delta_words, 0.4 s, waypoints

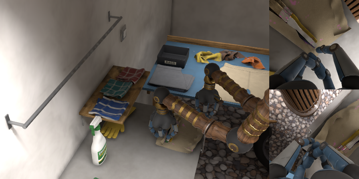R 381 1245 1438, -6 98 -19, -95 0 33, 0, tips 0 -10 178, -25 0 113, 0 9 177, 14 0 153. L 139 1242 1281, 8 100 5, 94 -6 -33, 38, tips 0 22 175, -25 0 113, 0 -35 179, 16 0 149. Base. Camera 2206, -1 59 81, 100 1 0

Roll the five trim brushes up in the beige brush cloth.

R right 0 tipaway 0t500509494i499500500m500497499r502500498 L left 4 down 14 near 10 tipaway 0 open 1t500501501i499500501m500500500r503500498 B500500500
